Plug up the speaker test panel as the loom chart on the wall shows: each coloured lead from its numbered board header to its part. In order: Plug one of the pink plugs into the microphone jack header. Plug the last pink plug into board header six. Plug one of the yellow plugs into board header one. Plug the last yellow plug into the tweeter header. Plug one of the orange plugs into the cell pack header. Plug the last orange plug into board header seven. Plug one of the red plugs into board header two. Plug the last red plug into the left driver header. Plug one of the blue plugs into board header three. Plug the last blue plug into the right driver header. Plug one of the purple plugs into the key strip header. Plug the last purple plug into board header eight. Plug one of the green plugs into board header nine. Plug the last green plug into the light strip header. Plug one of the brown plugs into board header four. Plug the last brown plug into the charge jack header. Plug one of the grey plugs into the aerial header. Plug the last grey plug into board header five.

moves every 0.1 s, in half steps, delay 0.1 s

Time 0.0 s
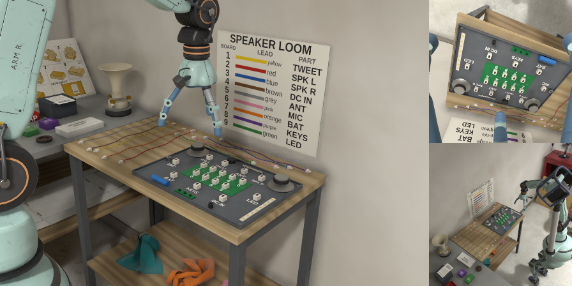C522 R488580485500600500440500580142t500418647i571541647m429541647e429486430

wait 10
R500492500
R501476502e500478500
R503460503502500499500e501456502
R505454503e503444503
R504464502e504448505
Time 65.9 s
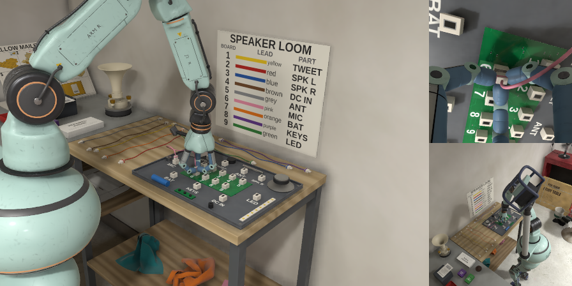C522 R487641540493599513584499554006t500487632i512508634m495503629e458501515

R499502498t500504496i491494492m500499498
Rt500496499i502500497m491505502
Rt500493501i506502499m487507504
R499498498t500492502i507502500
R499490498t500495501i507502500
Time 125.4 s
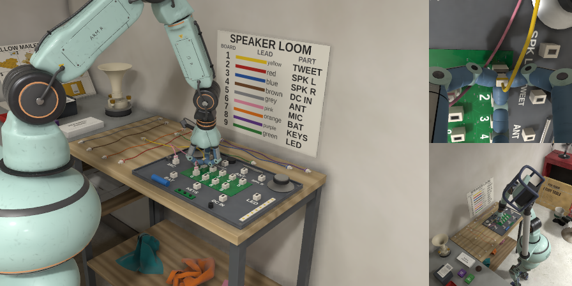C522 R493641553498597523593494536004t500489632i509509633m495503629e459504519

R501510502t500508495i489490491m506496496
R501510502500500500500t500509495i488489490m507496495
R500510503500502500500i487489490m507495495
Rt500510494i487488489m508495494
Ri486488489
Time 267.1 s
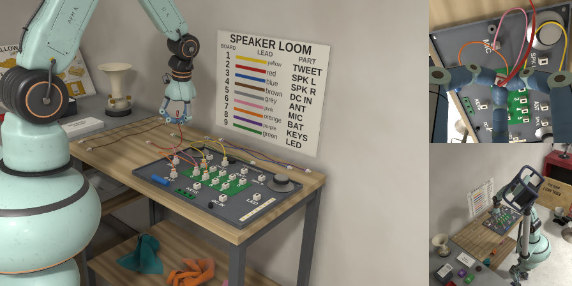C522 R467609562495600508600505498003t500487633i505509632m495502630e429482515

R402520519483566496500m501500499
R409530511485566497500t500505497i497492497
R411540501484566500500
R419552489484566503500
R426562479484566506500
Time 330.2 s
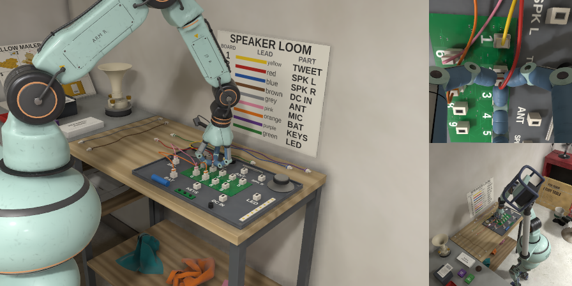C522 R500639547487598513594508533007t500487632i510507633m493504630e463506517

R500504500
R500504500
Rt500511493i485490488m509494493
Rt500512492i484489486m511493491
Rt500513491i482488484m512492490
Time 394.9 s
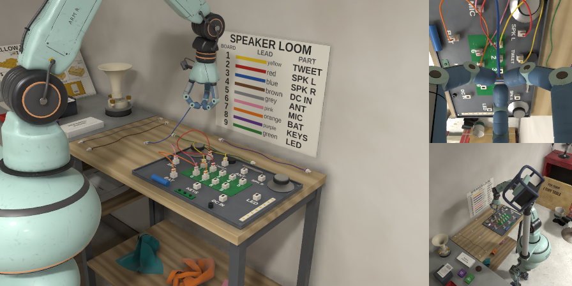C522 R492600555493600506596506528009t500486632i510506633m491506631e440486512

R538582459507498505500t499507496i485490485m508498495
R535580464505498503500t499508495i484489483m510497494
R534580466505498503500
R526568472505500503500
R520558477503500503500
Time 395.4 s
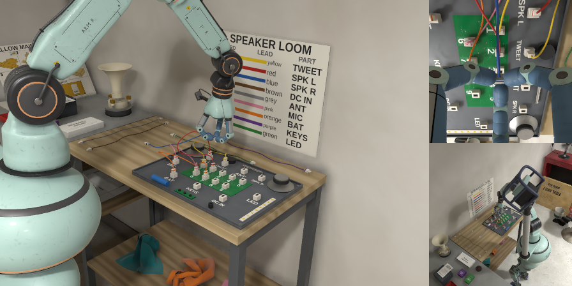C522 R502621545488599511595509529009t500486632i510506633m491506631e455497512

R515542484t499506497i486490486m508499496
R509528489t499505498i488492488m506500498
R503514495
hold
hold
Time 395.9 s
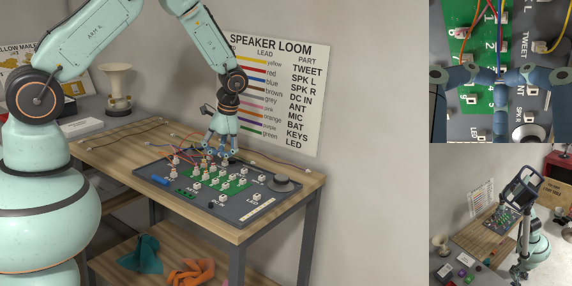C522 R504628543487599511595509530009t500486632i510507633m491506632e460501513

hold
R498518501t500504498i489492490m504500498
R497536503501500502500t500503499i491493492m503501499
R497544505i492494493m502501499
R498546504503500500500t500502498i493494493
R498540501t500502498i493495494m501500499
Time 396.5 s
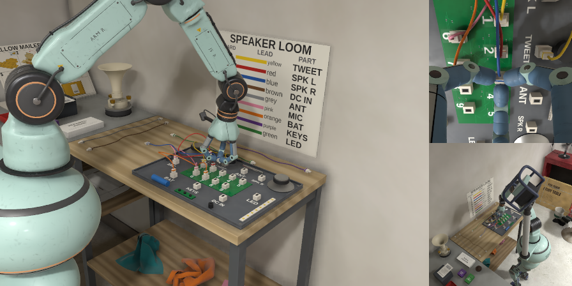C522 R503636544486598512595509530009t500485633i510507633m491507632e464507515

R499532498i494495495
R502518499t500502499
R503506497t500504498i495496497m502498498
R505502496
R506500495499500498500
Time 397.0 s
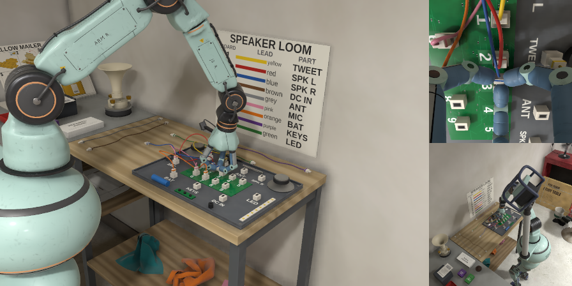C522 R504641543487598513595509530009t500485632i510506633m491506631e466509515

R506498495497500497500t500505498i494496496
R505496493496500495500m502498499
R506496495i493495495
R506498495497500497500
R506498495495500497500t500505497
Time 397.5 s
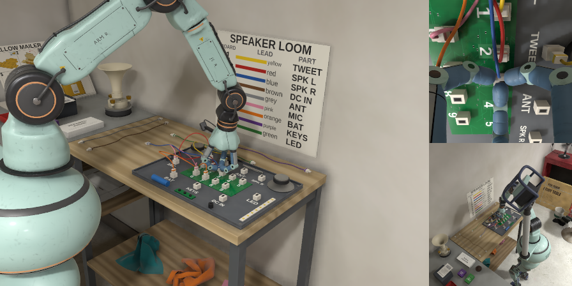C522 R505641542489599511595507530008t500485633i511507634m493504629e465509515

R505496496495500497500
R506496495497500497500
R506496495497500497500
hold
Ri494494496
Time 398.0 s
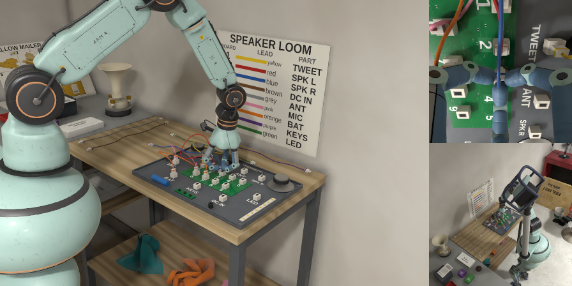C522 R506640541492599507595506529007t500485633i509508633m493504629e465508515

R498500501t500504498i496495497m498501502
R495498504i497495497
R495496504
R498492501503500503500
R502490499507500505500
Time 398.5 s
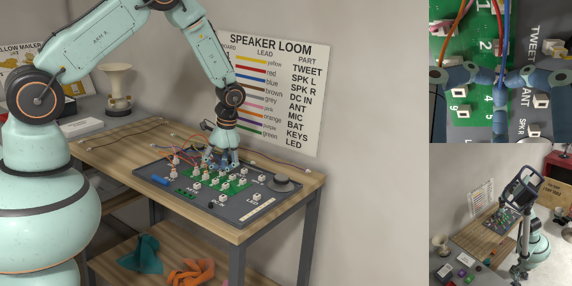C522 R505639542492599507595506530008t500485633i508509633m492504631e464507515

R505490496507500505500
R506494495504500505500
R506496495504500505500
R505500493
R505500493
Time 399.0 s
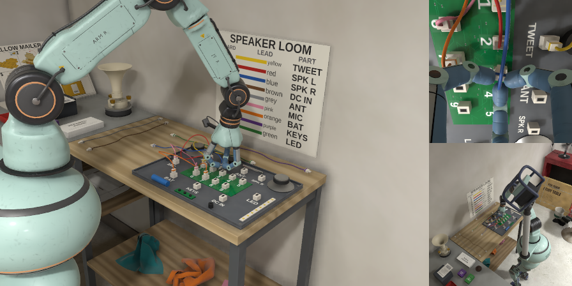C522 R507637541487598512595508530008t500485633i508509633m492505631e465507513

hold
hold
hold
R501500502491494492500
R501498502484488482500
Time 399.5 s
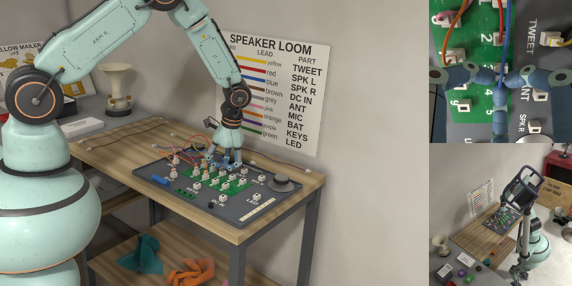C522 R507637540488599511595508530008t500485633i508509633m492505631e465507514

R500496503482486479500
R500496503483486480500
R501496502483486480500
R501498502483486480500
R500500503490492488500
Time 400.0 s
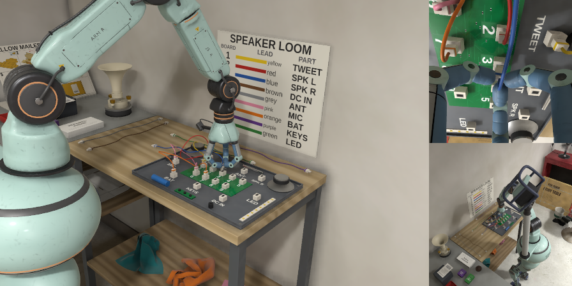C522 R508636540507600495590496542008t500485633i508509633m492505631e459504519

R501502502
R502502499
hold
hold
hold
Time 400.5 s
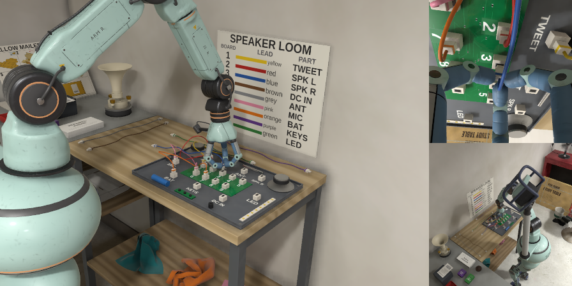C522 R508637540510599492589494545008t500485633i508509633m492505631e459504520

hold
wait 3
R500502500500498500500
R500504500500496500500
R500504500
R500504500
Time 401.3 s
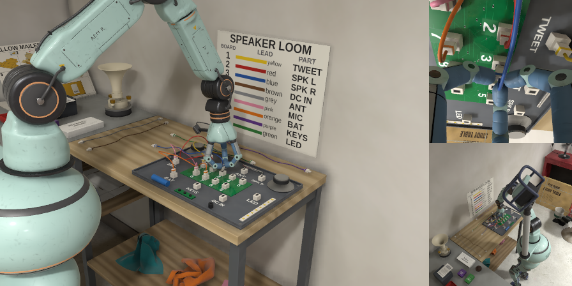C522 R508637540510599492589495546008t500485633i508509633m492505631e459504520

hold
hold
R500500500500498500500
R499498498
hold
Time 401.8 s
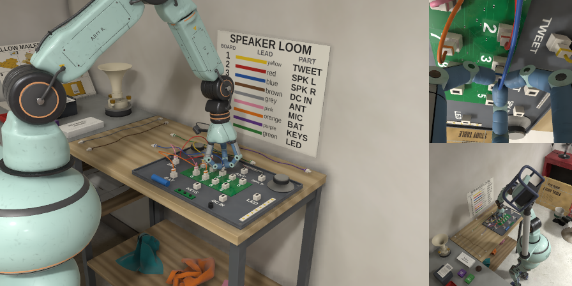C522 R508637540510599492588495547008t500485633i508509633m492505631e459504520

R500500500
R500504500
hold
R500504500
hold
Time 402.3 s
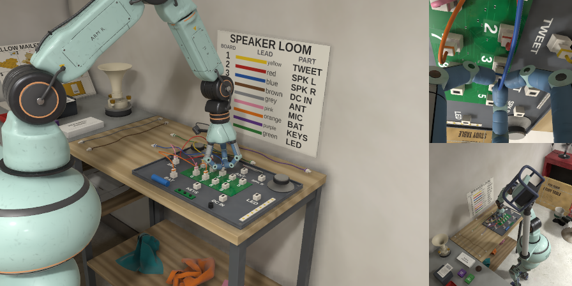C522 R508638540510599492588494547008t500485633i508509633m492505631e459505520

hold
hold
Rt500505498i497493497m502499499
R500502500t500507496i493491494m505497496
Rt500510494i490489491m508496494
R500504500500502500500t500511493i489488490m508496494
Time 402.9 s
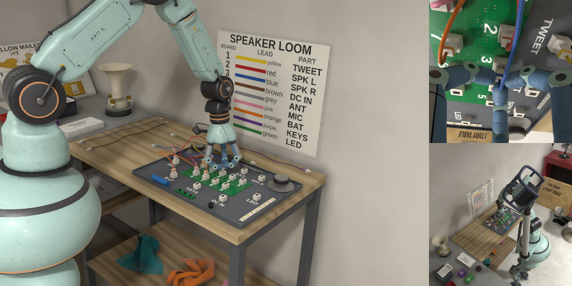C522 R508638540510599492588494547006t500486633i507509633m494503629e459505520

Ri490488490
R500504500500502500500
hold
R502504499500502500500
hold
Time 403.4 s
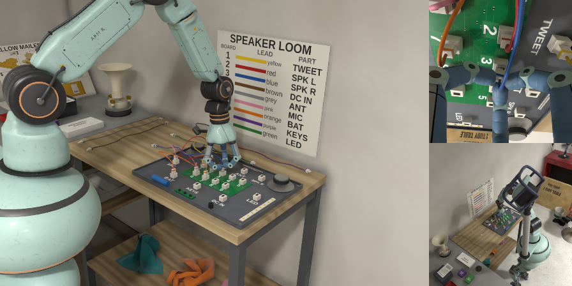C522 R508638540510599492589494546006t500486633i506509633m494503629e459505520

hold
R502502499503496503500
R502500499505492506500
R503498500508488509500
R503500500511486509500i491487490
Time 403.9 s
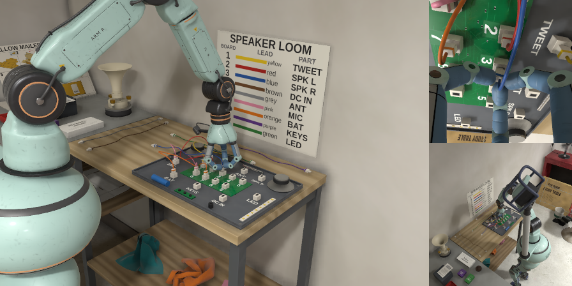C522 R508638540507600495587496549005t500486633i506509633m494503629e460505518

R502502499511486509500
R502502499509488511500
R502502499505492506500
hold
R500502500
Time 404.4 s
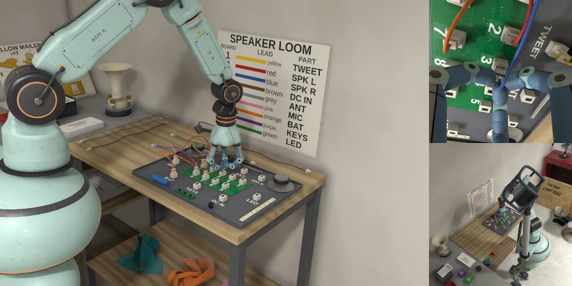C522 R508638540500600503582498557005t500486633i506509633m494503629e462505516

Ri492486490m506497495
hold
hold
hold
R500500500
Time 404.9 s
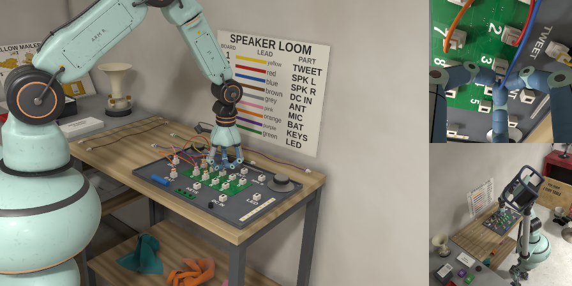C522 R508638540500600503582498557005t500486633i506509633m494503629e462506516

hold
hold
R498502501
R498504501i493485490
R500506500
R500508500
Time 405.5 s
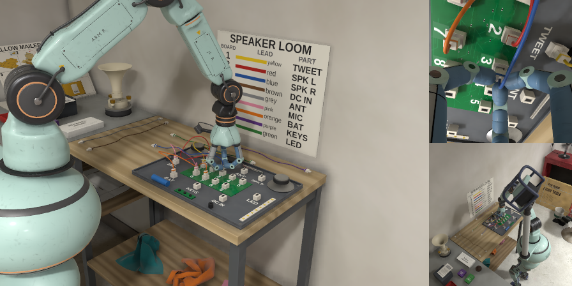C522 R508638540500600503582498557005t500486633i506509633m494503629e462506516

hold
hold
R500508500
R500510500
R500512500
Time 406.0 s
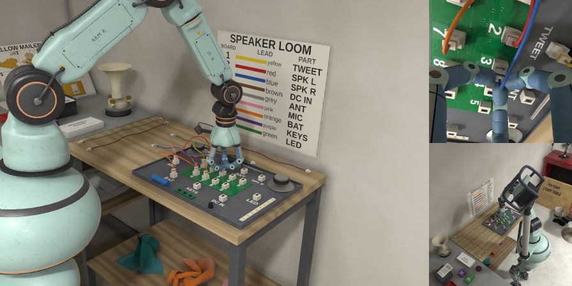C522 R508639540500600503582498557005t500486633i506509632m494503629e463506516

hold
R498512501i493484491m506497497
R498512501
hold
hold
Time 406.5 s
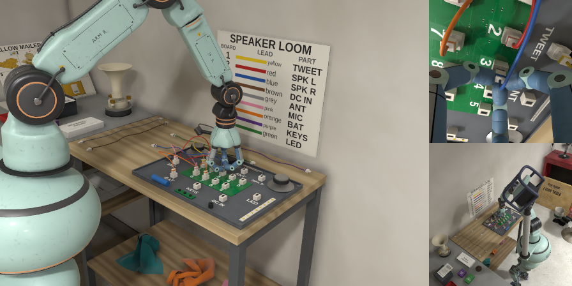C522 R508640540500600503582498557005t500486633i506509632m495503629e463507516

hold
Rt500512492i495483491
R499506498
R499508498
R498508501
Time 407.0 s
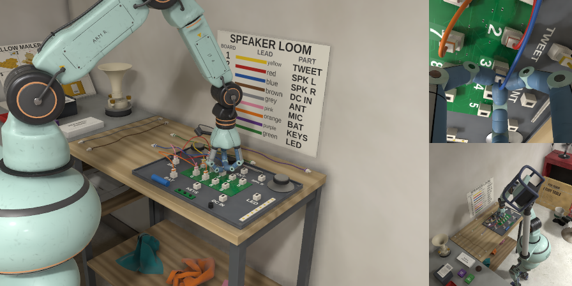C522 R508640540500600503582498557005t500486633i506509632m495503630e463507517

R498508501
hold
R498510501
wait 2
R500506500t500506496i496492496m503499498
R502502499t500501500i499500500m501500500
R503502500t500498500i502501500m498501500
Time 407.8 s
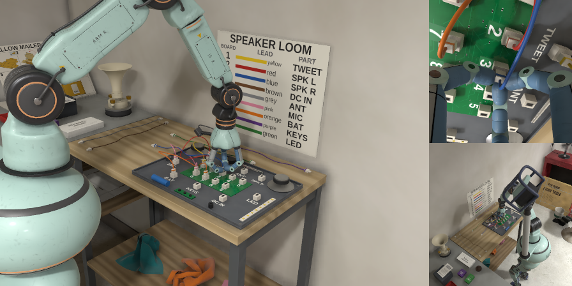C522 R508640540500600503582498557005t500485633i506509632m495502630e463507517

Rt500495500i504502500m496502500
R502498499t500491500i511504500m489506501
R500492500t500492500i510502500m490506502
R500484500t500498500
R500474500500498500500t500502500i504499501m496503502
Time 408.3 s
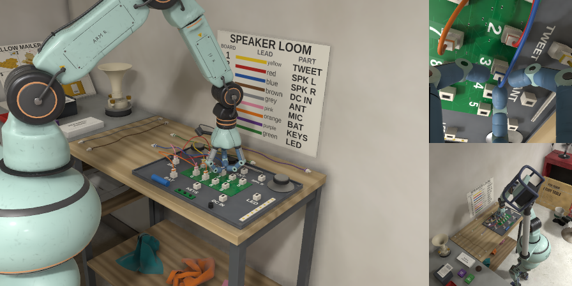C522 R508639540500600503582498557024t500476633i515512632m485508631e463506516

R500460500500494500500
R497450503500486500500i501499500
R486442512499466498500t500501500
R476438524499448498500
R462450536499436498500
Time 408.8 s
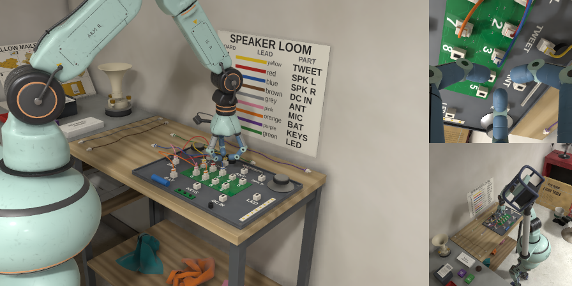C522 R507626542501600503570497572025t500479633i517511632m483510632e455497514

R453466546499432498500
R448478553499430498500
R444486554499430498500
R442494555500432500500
R444498554500432500500
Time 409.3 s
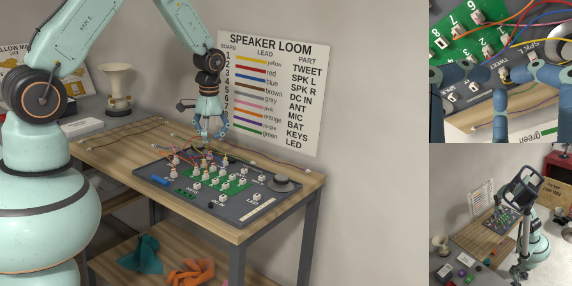C522 R493619555501600502512498599025t500479633i517511632m483510632e445492519

R444498554502432499500
R444498554502432499500
R444498554502432499500
R444498554502432499500
R444498554502432499500
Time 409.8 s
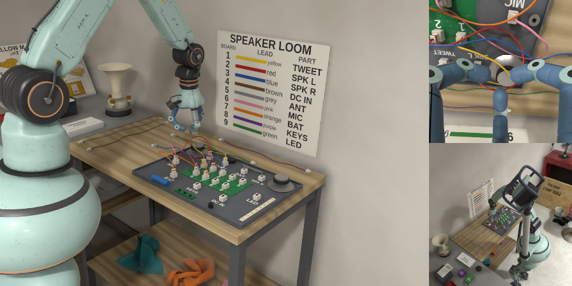C522 R477618570501600504448497585025t500479633i517511632m483510632e437491525

R445500553503432500500
R445502553503432500500
R444506554503430500500
R444514554503430500500
R447526552503430500500
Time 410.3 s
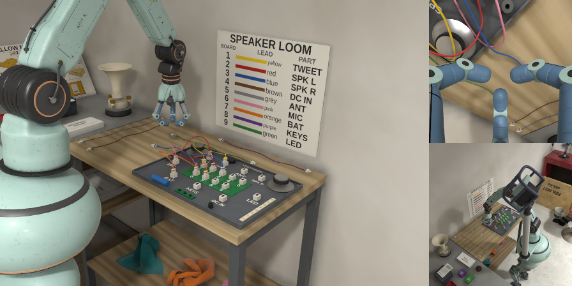C522 R462619584499600505407497535025t500479633i517511632m483510632e432493532

R453538546503432500500
R458548540503434500500
R467560532501436502500
R474564525503446503500
R483556517504466502500
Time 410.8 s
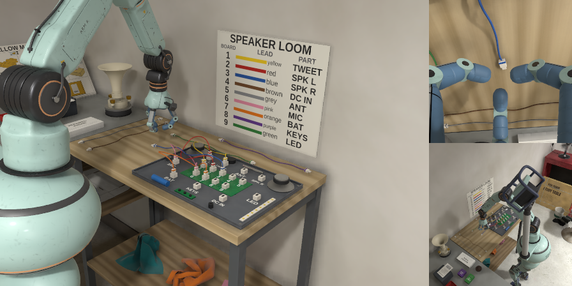C522 R450632595495600504404496474025t500479633i517511632m483510632e431503544

R489544509503484500500
R494524502500494500500
hold
R500500500
hold
R500502500
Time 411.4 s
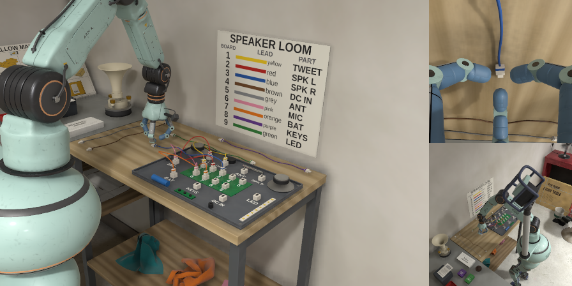C522 R448640597494600505408496462025t500479633i517511632m483510632e432507547

R500512500500496500500
R500522500502494499500
R501526502502496499500
R500524500500498500500
R500516500
